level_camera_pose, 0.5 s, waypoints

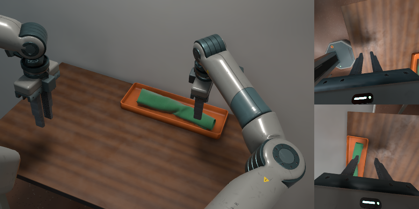R 203 752 864, 10 97 24, -34 26 -90, 62. L -263 745 763, 0 100 0, 39 0 92, 28. Camera 909, 6 66 75, 100 -8 0
R551688466510597524466526410062 L434686441500600500539500592028

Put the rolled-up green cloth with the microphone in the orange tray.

done
